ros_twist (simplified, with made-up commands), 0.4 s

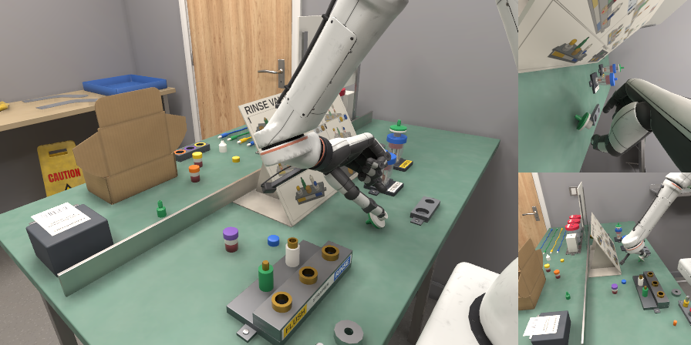R 372 -214 77, -63 -36 -69, 35 -92 17, 39, tips 21 25 176, 21 108 178, 9 62 105, -14 57 94, -31 56 85. Base. Camera 129 447 452, 60 -68 -42, -76 -65 -3

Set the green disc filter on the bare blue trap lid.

twist: {linear: {x: 0.004, y: -0.002, z: -0.084}, angular: {x: 0.00, y: 0.00, z: 0.01}}
gripper: {position: 0.039}
thumb: {thumb_x: 0.000, thumb_y: 0.000, thumb_z: 0.000}
index: {index_x: 0.000, index_y: 0.000, index_z: 0.000}
middle: {middle_x: 0.000, middle_y: 0.000, middle_z: 0.000}
ring: {ring_x: 0.000, ring_y: 0.000, ring_z: 0.000}
little: {little_x: 0.000, little_y: 0.000, little_z: 0.000}
cmd_vel: {linear: {x: 0.000, y: 0.000}, angular: {z: 0.000}}
